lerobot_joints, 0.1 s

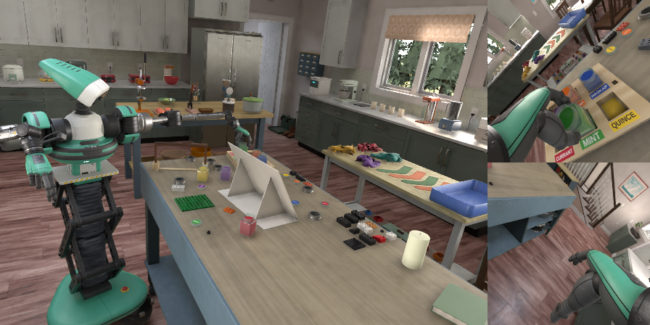R joints 90 79 -68 127 74 -80 48, 439 -271 191, 0 0 -100, 100 -1 0, 96, tips 15 -12 123, 23 106 124, 6 106 125, -10 40 66, -21 39 60. L joints 102 105 -89 52 73 -61 14, 203 879 118, -1 -1 -100, -41 -91 1, 50, tips 15 -14 125, 24 -79 126, 6 -79 126, -10 -43 56, -22 -42 51. Torso joints 326. Base. Camera 1725 -525 770, -69 64 -34, 66 75 8
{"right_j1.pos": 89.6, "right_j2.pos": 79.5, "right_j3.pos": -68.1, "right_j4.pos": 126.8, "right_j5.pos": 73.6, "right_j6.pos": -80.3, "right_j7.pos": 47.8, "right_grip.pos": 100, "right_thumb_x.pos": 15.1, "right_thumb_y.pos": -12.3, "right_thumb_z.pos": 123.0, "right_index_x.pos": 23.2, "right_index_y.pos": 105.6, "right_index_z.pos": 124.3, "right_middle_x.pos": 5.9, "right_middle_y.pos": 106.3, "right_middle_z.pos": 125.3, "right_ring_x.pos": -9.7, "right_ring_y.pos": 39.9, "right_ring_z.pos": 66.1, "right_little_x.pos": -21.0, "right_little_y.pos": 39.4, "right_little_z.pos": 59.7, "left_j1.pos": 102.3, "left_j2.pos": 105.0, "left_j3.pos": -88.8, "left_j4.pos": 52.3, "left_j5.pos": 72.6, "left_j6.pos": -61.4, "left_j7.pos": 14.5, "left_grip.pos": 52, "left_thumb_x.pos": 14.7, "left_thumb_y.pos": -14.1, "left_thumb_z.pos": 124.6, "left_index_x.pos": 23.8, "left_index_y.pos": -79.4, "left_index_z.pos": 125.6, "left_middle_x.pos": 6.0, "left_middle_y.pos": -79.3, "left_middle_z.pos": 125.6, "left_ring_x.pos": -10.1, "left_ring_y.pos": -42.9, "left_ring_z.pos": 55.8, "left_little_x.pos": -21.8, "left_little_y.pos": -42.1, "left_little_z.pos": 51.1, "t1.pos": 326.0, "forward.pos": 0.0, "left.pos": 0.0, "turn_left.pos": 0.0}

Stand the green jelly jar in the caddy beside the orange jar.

{"right_j1.pos": 89.5, "right_j2.pos": 79.7, "right_j3.pos": -68.1, "right_j4.pos": 126.8, "right_j5.pos": 73.7, "right_j6.pos": -80.2, "right_j7.pos": 47.7, "right_grip.pos": 100, "right_thumb_x.pos": 14.9, "right_thumb_y.pos": -12.0, "right_thumb_z.pos": 123.1, "right_index_x.pos": 23.3, "right_index_y.pos": 105.6, "right_index_z.pos": 124.3, "right_middle_x.pos": 6.0, "right_middle_y.pos": 106.3, "right_middle_z.pos": 125.3, "right_ring_x.pos": -10.3, "right_ring_y.pos": 39.8, "right_ring_z.pos": 66.5, "right_little_x.pos": -20.7, "right_little_y.pos": 39.4, "right_little_z.pos": 59.7, "left_j1.pos": 102.6, "left_j2.pos": 102.1, "left_j3.pos": -91.0, "left_j4.pos": 44.8, "left_j5.pos": 75.7, "left_j6.pos": -58.2, "left_j7.pos": 9.8, "left_grip.pos": 37, "left_thumb_x.pos": 16.7, "left_thumb_y.pos": -43.0, "left_thumb_z.pos": 118.6, "left_index_x.pos": 22.7, "left_index_y.pos": -65.4, "left_index_z.pos": 123.6, "left_middle_x.pos": 5.5, "left_middle_y.pos": -64.3, "left_middle_z.pos": 121.7, "left_ring_x.pos": -10.3, "left_ring_y.pos": -43.1, "left_ring_z.pos": 55.5, "left_little_x.pos": -21.5, "left_little_y.pos": -42.1, "left_little_z.pos": 51.1, "t1.pos": 326.1, "forward.pos": -0.1, "left.pos": 0.0, "turn_left.pos": 0.0}
